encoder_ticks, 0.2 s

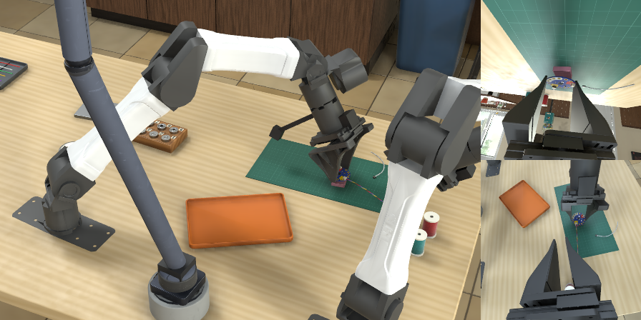R joints -13 17 98 80 41 66, 373 -211 162, 0 77 -64, 100 5 5, 16. L joints 41 50 55 53 62 -50, 426 -92 29, -8 -56 -82, 99 -12 -2, 43. Camera -743 -544 1007, 69 40 -61, 50 -87 0
1905,2238,3166,2958,2518,2804,16,2520,2622,2679,2654,2750,1484,43

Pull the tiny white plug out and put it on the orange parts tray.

1946,2245,3165,2925,2514,2851,16,2521,2566,2719,2637,2758,1540,33
